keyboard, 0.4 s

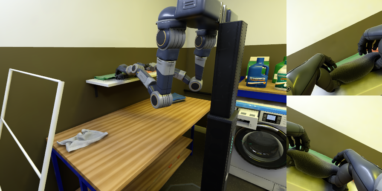R -84 166 1282, -68 67 28, -49 -71 50, 42, tips 15 18 125, 21 75 127, 4 75 126, -13 70 123, -29 72 112. L -167 168 1185, -37 68 64, 57 71 -42, 40, tips 15 -18 125, 21 -73 127, 4 -73 127, -14 -69 124, -30 -70 112. Base. Camera 1354, -1 28 96, 100 3 0

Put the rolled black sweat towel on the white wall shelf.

R> d3 r3 s2 k2 q1 l3 z24 thumb 0 -4 -1 index 0 3 0 middle -1 3 0 ring 1 6 0 little 0 8 -2 L> d3 r3 s3 k3 e1 l2 z25 thumb 0 2 -1 index 0 -4 -1 middle 0 -6 -1 ring 1 -6 -2 little 1 -6 -1
